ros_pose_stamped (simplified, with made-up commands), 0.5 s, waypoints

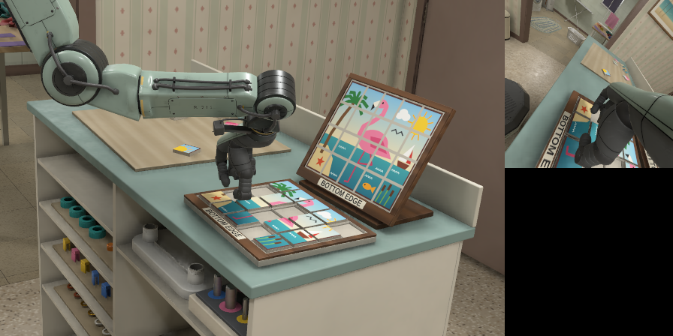R 542 52 54, 0 -1 -100, -25 97 -1, 30, tips 22 22 129, 22 90 131, 8 53 86, -14 50 76. Base. Camera 376 -1286 611, 14 93 -35, 99 -12 7
pose: {position: {x: 0.5415, y: 0.0524, z: 0.0545}, orientation: {x: 0.127, y: -0.992, z: 0.004, w: 0.000}}
gripper: {position: 0.0301}
thumb: {thumb_x: 0.0216, thumb_y: 0.0225, thumb_z: 0.1290}
index: {index_x: 0.0217, index_y: 0.0904, index_z: 0.1307}
middle: {middle_x: 0.0083, middle_y: 0.0530, middle_z: 0.0857}
ring: {ring_x: -0.0138, ring_y: 0.0497, ring_z: 0.0760}
base: {forward: 0.0000, left: 0.0000, turn_left: 0.000}

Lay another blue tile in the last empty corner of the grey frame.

pose: {position: {x: 0.5021, y: 0.2490, z: 0.0572}, orientation: {x: -0.111, y: -0.994, z: 0.001, w: 0.001}}
gripper: {position: 0.0295}
thumb: {thumb_x: 0.0215, thumb_y: 0.0226, thumb_z: 0.1289}
index: {index_x: 0.0216, index_y: 0.0902, index_z: 0.1306}
middle: {middle_x: 0.0083, middle_y: 0.0522, middle_z: 0.0889}
ring: {ring_x: -0.0138, ring_y: 0.0480, ring_z: 0.0796}
base: {forward: 0.0001, left: 0.0000, turn_left: 0.000}
